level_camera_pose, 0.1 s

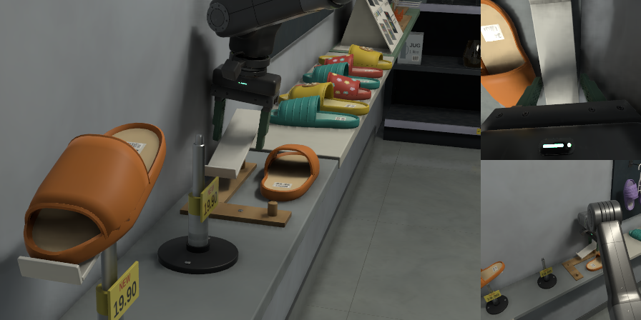R 7 400 1353, -10 99 7, -96 -12 26, 68. Camera 464, 1 31 95, 100 -2 0
R502600588490599507404488526068

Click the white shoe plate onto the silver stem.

R502600588490599507404488526028
